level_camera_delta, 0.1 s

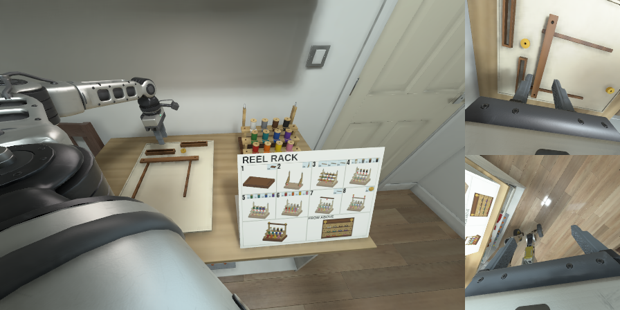R 464 284 -19, 0 100 0, 77 0 -64, 110. L -298 399 532, 1 100 0, 9 0 -100, 40. Base. Head 40 43. Camera 548, 0 68 73, 100 0 0

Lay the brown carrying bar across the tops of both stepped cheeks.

L495509500500501501500 B500500500
